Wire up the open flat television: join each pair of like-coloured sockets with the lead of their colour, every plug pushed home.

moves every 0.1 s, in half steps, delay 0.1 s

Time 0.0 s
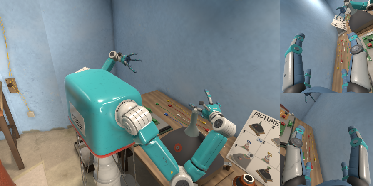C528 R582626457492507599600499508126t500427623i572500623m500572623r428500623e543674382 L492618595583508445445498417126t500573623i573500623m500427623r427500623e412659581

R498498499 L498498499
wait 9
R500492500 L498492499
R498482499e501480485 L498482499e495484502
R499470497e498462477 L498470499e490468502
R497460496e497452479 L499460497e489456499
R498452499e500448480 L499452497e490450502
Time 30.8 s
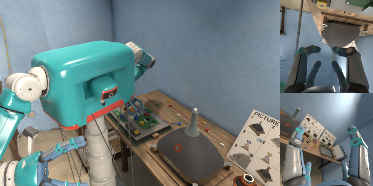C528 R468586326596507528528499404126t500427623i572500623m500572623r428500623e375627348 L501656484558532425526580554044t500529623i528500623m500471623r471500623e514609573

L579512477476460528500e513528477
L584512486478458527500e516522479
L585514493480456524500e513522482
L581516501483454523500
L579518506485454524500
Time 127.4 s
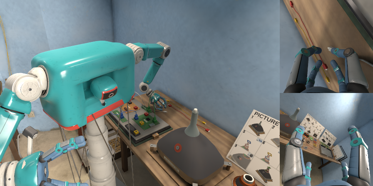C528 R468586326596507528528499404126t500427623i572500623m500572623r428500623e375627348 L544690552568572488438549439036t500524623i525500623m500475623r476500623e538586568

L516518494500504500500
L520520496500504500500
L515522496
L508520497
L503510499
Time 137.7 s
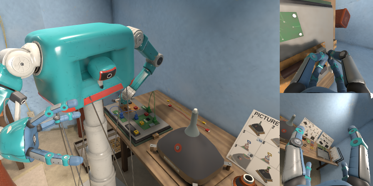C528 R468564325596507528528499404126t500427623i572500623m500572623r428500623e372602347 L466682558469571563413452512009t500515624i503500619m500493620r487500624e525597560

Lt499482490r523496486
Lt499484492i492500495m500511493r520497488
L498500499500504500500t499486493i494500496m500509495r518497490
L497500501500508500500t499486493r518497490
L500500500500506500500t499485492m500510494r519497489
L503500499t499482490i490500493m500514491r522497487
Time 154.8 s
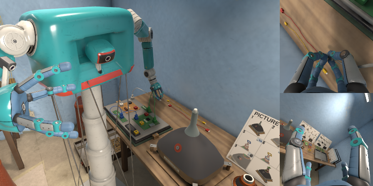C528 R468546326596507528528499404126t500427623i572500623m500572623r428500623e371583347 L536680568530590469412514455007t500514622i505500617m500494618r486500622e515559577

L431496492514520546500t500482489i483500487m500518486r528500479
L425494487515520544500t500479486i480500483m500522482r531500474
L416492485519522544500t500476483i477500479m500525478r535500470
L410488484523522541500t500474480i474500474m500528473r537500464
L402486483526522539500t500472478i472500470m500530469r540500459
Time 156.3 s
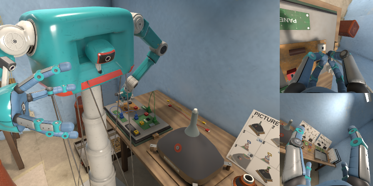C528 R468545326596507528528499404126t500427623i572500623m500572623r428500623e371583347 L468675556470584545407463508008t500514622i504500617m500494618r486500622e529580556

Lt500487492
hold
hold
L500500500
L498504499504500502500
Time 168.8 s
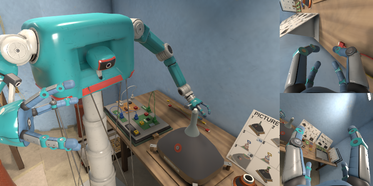C528 R468557326596507528528499404126t500427623i572500623m500572623r428500623e370593347 L605678504555556438421558482047t500530623i531500623m500470623r470500623e539586549

R497536501e500540500 L500536500e503540499
R499536502e500540500 L500536500e503538499
R499530502e500536496 L499532502e503534504
R500516500e499524493 L499516502e502520510
Le501506507
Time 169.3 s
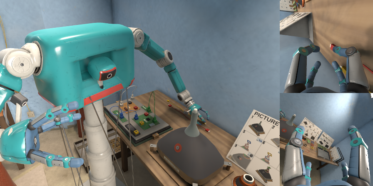C528 R468566326596507528528499404126t500427623i572500623m500572623r428500623e370602347 L605687504555556438421558482047t500530623i531500623m500470623r470500623e540595550

hold
L498498499
hold
hold
L505504494498498499500
L514512484
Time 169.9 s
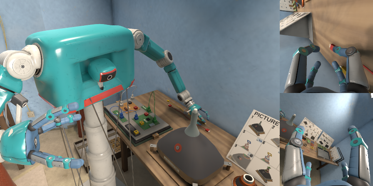C528 R468565326596507528528499404126t500427623i572500623m500572623r428500623e370602346 L605687504555556438421558482047t500530623i531500623m500470623r470500623e540596550

L523520475501496498500
L530524470
L524526472500498500500
L517524483
L508516493
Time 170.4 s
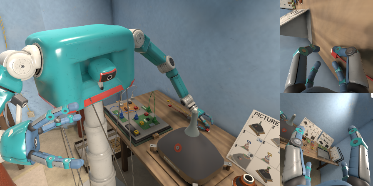C528 R468566325596507528528499404126t500427623i572500623m500572623r428500623e370602346 L612693497557555439422559480047t500530623i531500623m500470623r470500623e543604536

L502506496
hold
Lt500502501
Lt500501501i499500500r499500501
L496504500t500492501i490500500m500509501r507500501
L495504502t500489500i488500499m500511500r511500500
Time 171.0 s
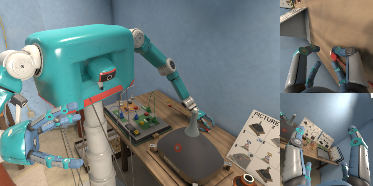C528 R468566326596507528528499404126t500427623i572500623m500572623r428500623e370602346 L613694497558555440422559480045t500528623i530500623m500470623r472500623e543604535

L493506501t500488500i487500500m500512500r512500500
L495506502t500499500i494500500m500506500r500500499
L494506499t500501499i495500500m500506500r498500499
L494508499t500489495i490500495m500511495r514500494
Lt500475487i472500482m500528482r532500482
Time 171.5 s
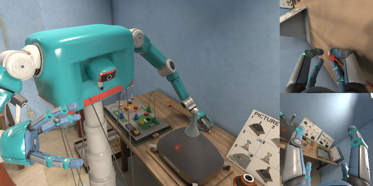C528 R468566325596507528528499404126t500427623i572500623m500572623r428500623e370602346 L612695497558555440422560480027t500522624i517500623m500482624r479500623e542605534

Lt500465476i462500465m500538465r543500466
Lt500463472i468500468m500532468r544500460
L495506497i473500473m500528472
Lm500528473
Lt500465473r544500459
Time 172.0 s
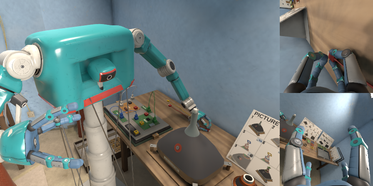C528 R467566326596507528528499404126t500427623i572500623m500572623r428500623e370602346 L612696497558555440422560480012t500519623i504500616m500495616r481500623e542605534

hold
hold
L494488499
L491466505498500504500
L476444528502504510500t500468477i475500477m500526476r543500462
L452436550507508519500t500473483i481500484m500520484r538500471
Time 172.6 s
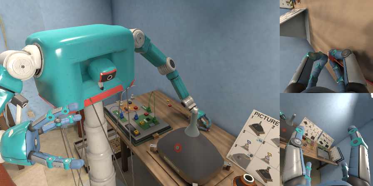C528 R468566325596507528528499404126t500427623i572500623m500572623r428500623e370602346 L611691498556557440421558480010t500518622i504500616m500495616r480500623e543598544

L433440563510508525500t500479489i487500491m500514491r532500480
L421450569511508527500t500478488i486500490m500515490r533500478
L419456570513508528500t500474485i482500486m500519485r537500473
L417456569516506527500t500470481i478500481m500523480r540500468
L415458568517506526500t500468477i476500477m500526476r542500463
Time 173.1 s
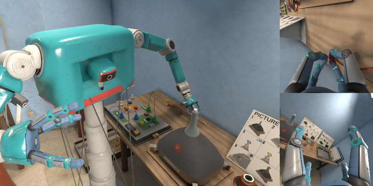C528 R468566326596507528528499404126t500427623i572500623m500572623r428500623e370602346 L591677516536575445408539492011t500519623i504500616m500494617r480500623e544570562

L414460566517504526500t500467475i474500474m500527473r544500459
L415462564517504526500t500468477i475500476m500527475r544500461
L413464563519504525500t500469478m500526476r543500462
L410464560520502523500i476500477
L406464560520502523500t500471480i478500480m500524479r541500466
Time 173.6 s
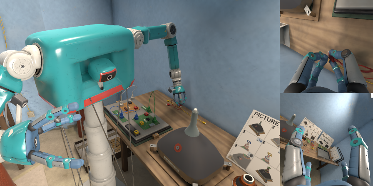C528 R468566326596507528528499404126t500427623i572500623m500572623r428500623e370602346 L567667534515590458401517500010t500518623i504500616m500494617r480500623e543547564

L405466557520502523500t500476486i484500487m500518487r536500475
L404468554522502524500t500482491i491500494m500510493r528499483
L402472549522502524500t500485493i495500497m500507496r525499487
L400476544523502522500r525499486
L411482534520504518500r525499486
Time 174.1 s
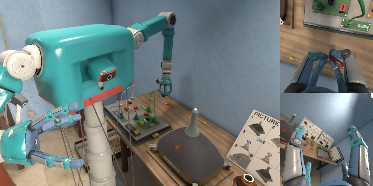C528 R468566326596507528528499404126t500427623i572500623m500572623r428500623e370602346 L540659549494597478400495502013t500519623i505500617m500493618r480500624e542534563

L427488523517504517500
L434492518515504516500m500507496r524499487
L423498515519504516500
L403504510524506520500
L397514498528508520500i495500497r523499488
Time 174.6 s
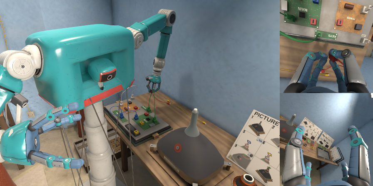C528 R468566326596507528528499404126t500427623i572500623m500572623r428500623e370602346 L518657555478598496402478503013t500520624i505500617m500493618r480500624e541535564

L404528484532510517500r523499488
L422540468532512511500t500484493r523499488e485604526
L443548456531514505500r523499488e479624521
L462550458531516499500m500506496r523499488
L480554462534522494500t500484492i495500497r522499488
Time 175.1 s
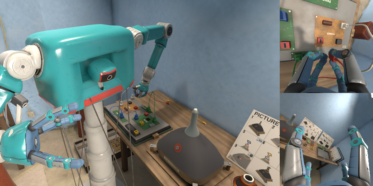C528 R468565326596507528528499404126t500427623i572500623m500572623r428500623e370602346 L496668549469591526406467506014t500520624i505500617m500493618r480500624e537564569

L492548474533522491500m500506497r522499489
L500532487527518490500t500485493i496500498m500505497r521499489
L503518495519512493500r521499489e500552476
L503506499509506495500i497500498r521499489e506524483
Lm500505497r521499490
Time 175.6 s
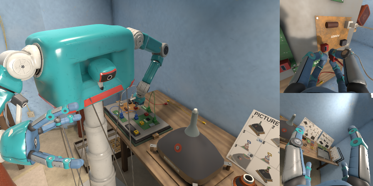C528 R468566326596507528528499404126t500427623i572500623m500572623r428500623e370603346 L495677544481584551405471513014t500520624i505500618m500493618r480500624e535585563

Lt500486493r520499490
L499498502
L497500501
L497504501499500502500
L496506500499502502500t500485493r521499489
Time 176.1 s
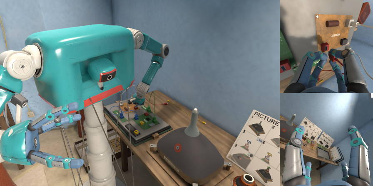C528 R468566326596507528528499404126t500427623i572500623m500572623r428500623e370603346 L495678544482584551405471513014t500520624i506500617m500493618r480500624e535585563

L496508500499502502500
L496508500499502502500
L496508498499502502500
L498506499499502502500
L497506501499502502500
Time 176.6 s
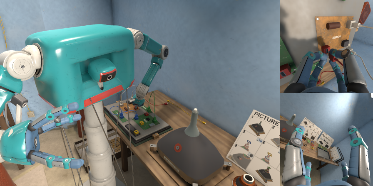C528 R468566326596507528528499404126t500427623i572500623m500572623r428500623e370603346 L494680544481584551406470515014t500520624i506500617m500493618r480500624e534588562

L497506501
L499504502
L500502504
L500502504
L502502505
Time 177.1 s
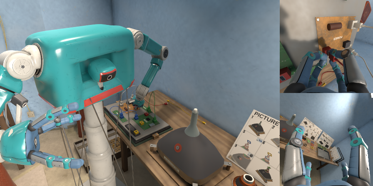C528 R468566326596507528528499404126t500427623i572500623m500572623r428500623e370603346 L494682545481584551406469516014t500520624i506500617m500493618r480500624e534588562

L502504505
L500502504
L500502504
L502504505
L500498500t500484492i494500496m500507496r523499488
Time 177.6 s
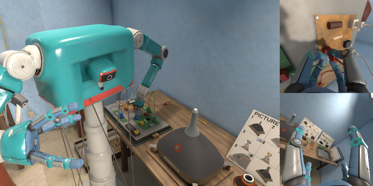C528 R468566325596507528528499404126t500427623i572500623m500572623r428500623e370603346 L494683546481584551406469516014t500520624i506500617m500493618r480500623e534588562

Lt500481490i490500494m500511493r526499485
Lr526499485
Li491500494r526499485
Lr526499485
hold
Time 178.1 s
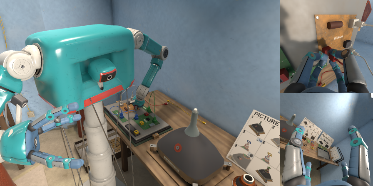C528 R468566326596507528528499404126t500427623i572500623m500572623r428500623e370603346 L494683546481584551406469516013t500520624i505500617m500493618r480500623e534588562

Li493500495m500509494r525499486
L499500502500502500500t500485493i497500498m500505497r521499490
L496500503500504500500r521499489
L499500502500504500500t500484492i495500497m500507496r523499488
L502500501t500481490i490500494m500511493r527499485
L503500499t500478488i487500491m500514490r531499481
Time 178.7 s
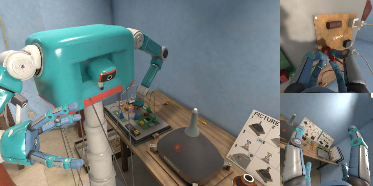C528 R468566326596507528528499404126t500427623i572500623m500572623r428500623e370603346 L494683546482584551407469518013t500520624i505500617m500493618r480500623e534589562

L501500498t500475485i484500488m500517487r534499477
L499502497t500473483i482500485m500520484r536499474
L496502498t500472481i480500483m500522482r539499470
Lt500472482r539499470
L499500502t500472482i480500482m500523481r540499469
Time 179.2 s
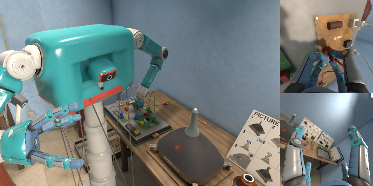C528 R468566326596507528528499404126t500427623i572500623m500572623r428500623e370603346 L494683545482584551407469518011t500518623i503500616m500494617r480500623e533589561

L499502502498502499500t500472481i479500481m500524480r541499467
Lt500471480i478500480m500524479r541499466
L500504500r541499466
Lr542499466
Lr542499465
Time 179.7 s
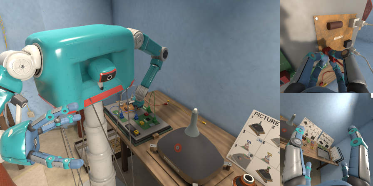C528 R468566325596507528528499404126t500427623i572500623m500572623r428500623e370603346 L494683545482584551407469519010t500517622i503500616m500494617r479500623e533589561

Li478500479m500525478r543499464
Lr543498464
L499504502497502501500r543498464
L499508502496504503500r543498464
L499512502496506503500r543498463
L501514503496506503500i477500478m500526477r543498463
L501514503496506503500t499471480r544498463
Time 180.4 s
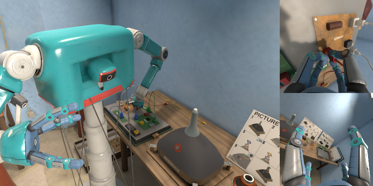C528 R468566325596507528528499404126t500427623i572500623m500572623r428500623e370603346 L494684545482584551408467522010t500517622i503500616m500494617r479500623e533590561

L501516503496506503500t499471480i477500477m500526476r544498462
L500514504t499471480i476500477r544498461
L500514504497502501500t500469478r544500462
L500514504
Lt500469477i476500476m500527475r545500461
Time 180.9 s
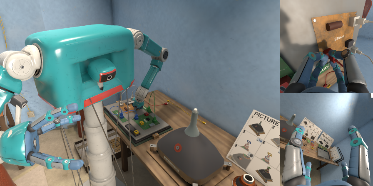C528 R468566325596507528528499404126t500427623i572500623m500572623r428500623e370603346 L494685545481584551410464525010t500517622i503500616m500494617r479500623e534590560

L500510504
L500504504
L501502503
L501502503
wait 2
L500498500500500500500
hold
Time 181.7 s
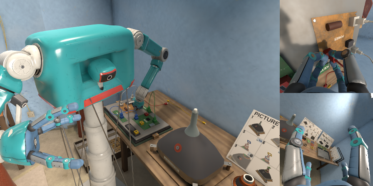C528 R468566325596507528528499404126t500427623i572500623m500572623r428500623e370603346 L494685545481584551410465525010t500517622i503500616m500494617r479500623e534590561

hold
hold
L500498500
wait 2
Li477500476m500526475
Lt500471479i479500478m500524477r543500465
Lt500486492i490500491m500511491r523500488
Lt500501500i502500500m500497500r500500501
Lt500502500i504500501m500495501r499500500
Lt500503500i505500501m500495501r498500500
Lt500503499i505500500m500495500r498500499
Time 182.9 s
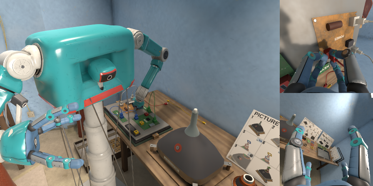C528 R468566325596507528528499404126t500427623i572500623m500572623r428500623e370603346 L494685545482584551410465525017t500520623i506500616m500490617r476500624e534590560

Lt500510500i517500504m500487503r492500499
Lt500512500i520500505m500484504r491500498
Lt500509501i518500505m500485505r493500499
Lt500502501i512500504r498500500
Li507500502m500494502r501500501
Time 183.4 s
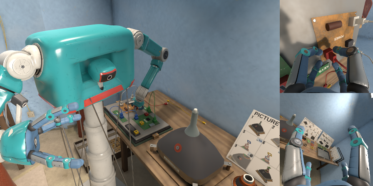C528 R468566326596507528528499404126t500427623i572500623m500572623r428500623e370603346 L494685545481584551410465525045t500532623i525500621m500473622r468500623e534590561

L502480496498500499500m500497501
L505454489
L510422487499498502500r501500500
L513398491502492505500m500501500
L518396513505478513500
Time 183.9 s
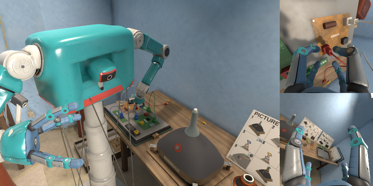C528 R468566326596507528528499404126t500427623i572500623m500572623r428500623e370603346 L495672543480584550410464524047t500530623i530500623m500470623r469500624e539579563

L526408539504462520500
L536430550502452519500
L549448552501448512500
L560470546498446504500m500499500
L568488543497446496500
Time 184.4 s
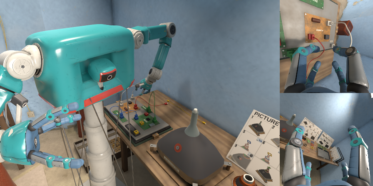C528 R468566326596507528528499404126t500427623i572500623m500572623r428500623e370603346 L505652553452579538413453488046t500530623i530500623m500470623r470500624e543544564

L570504539494448489500
L566516538491450482500
L558522536490456475500
L553528534491460467500
L546532530494464462500
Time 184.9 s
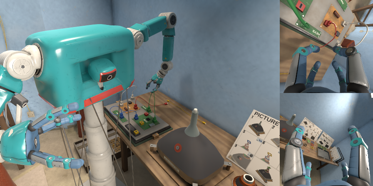C528 R468566326596507528528499404126t500427623i572500623m500572623r428500623e370603346 L523656563455589508420464452047t500530623i530500623m500469623r470500624e542537563

L540536528495468458500
L536536526497472454500
L533536524500474453500
L530536521502474454500
L527538517502474453500
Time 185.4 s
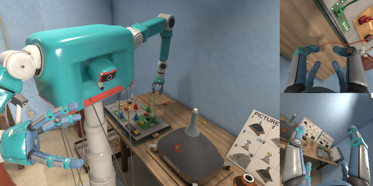C528 R468566326596507528528499404126t500427623i572500623m500572623r428500623e370603346 L534667570494600498428494431047t500530623i530500623m500469623r470500624e539542567

L527538517505476452500
L526538515507478452500
L524536511509478451500
L521536512512478450500
L517534510511478452500
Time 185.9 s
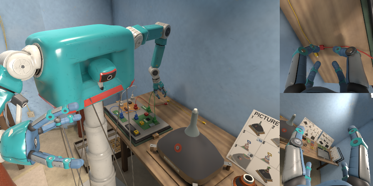C528 R468566326596507528528499404126t500427623i572500623m500572623r428500623e370603346 L543678574538592508450528418047t500530623i530500623m500469623r470500624e534560572

L515534505513478453500
L513532501516476452500e451592506
L511532501516476452500
L504524502514480460500
L502516496512484470500
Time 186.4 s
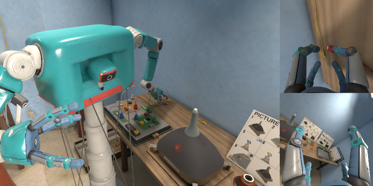C528 R468566326596507528528499404126t500427623i572500623m500572623r428500623e370603346 L547687576569565530487553416047t500530623i530500623m500469623r470500624e521584572

L499508497508490482500
hold
hold
L501498503
L507504510
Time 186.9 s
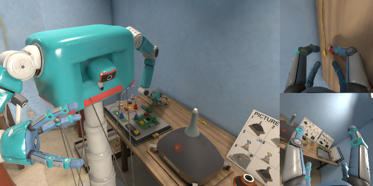C528 R468565326596507528528499404126t500427623i572500623m500572623r428500623e370603346 L547688576574556538498558419047t500530623i530500623m500469623r470500624e519589571

L516510518
L526516521499502502500
L531518519501504503500
L523518513
L512516508500500500500
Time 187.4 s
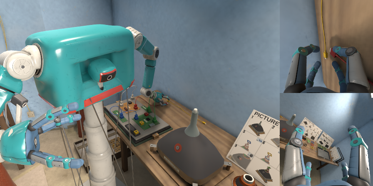C528 R468566326596507528528499404126t500427623i572500623m500572623r428500623e370603346 L553692581574556537496559419047t500530623i530500623m500469623r470500624e520591569

L505508503
hold
Lr498500500
Lt500502500
Lt500497500i497500500m500504500r503500500
